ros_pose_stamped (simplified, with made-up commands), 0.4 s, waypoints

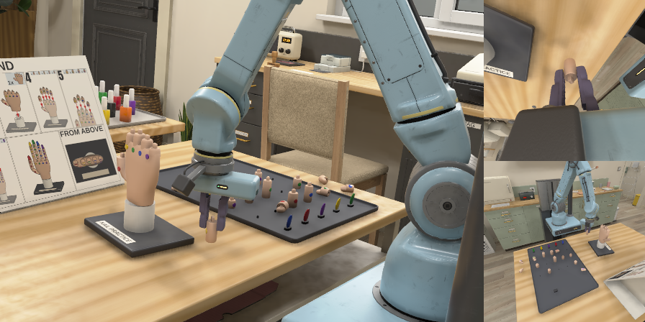R 403 130 73, 0 0 -100, -89 -45 0, 17. Base. Camera -269 901 466, 60 -75 -27, -76 -64 10
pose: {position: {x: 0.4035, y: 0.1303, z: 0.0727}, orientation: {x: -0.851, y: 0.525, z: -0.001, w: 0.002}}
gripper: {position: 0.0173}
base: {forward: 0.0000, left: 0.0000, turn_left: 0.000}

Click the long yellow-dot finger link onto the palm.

pose: {position: {x: 0.4252, y: 0.1355, z: 0.1727}, orientation: {x: -0.892, y: 0.451, z: 0.003, w: 0.001}}
gripper: {position: 0.0003}
base: {forward: 0.0000, left: 0.0002, turn_left: 0.000}
